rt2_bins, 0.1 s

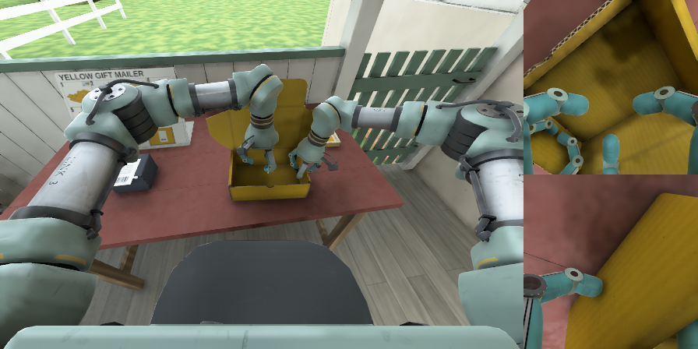R 535 -133 24, 0 21 -98, -16 97 20, 13, tips 0 -18 131, 11 8 130, -11 7 130. L 508 2 100, 0 0 -100, 5 100 0, 48, tips 0 32 133, 27 -16 133, -27 -16 133. Base. Head 0 49. Camera 100 3 512, 66 0 -75, 0 -100 0

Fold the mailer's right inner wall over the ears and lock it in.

0 128 128 128 128 128 128 255 128 128 128 128 128 128 128 128 128 124 121 128 129 128 115 169 128 128 128 128 128 128 128 128 128 128 128 128 128 128
